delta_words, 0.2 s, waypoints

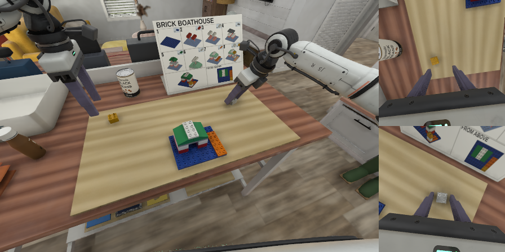R 188 372 492, -23 93 30, 79 0 62, 52. L -304 287 349, 0 100 0, 32 0 -95, 69. Base. Camera 404, 0 75 66, 100 0 0

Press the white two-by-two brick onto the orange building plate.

R right 0 tipaway 0 close 36 B500500500
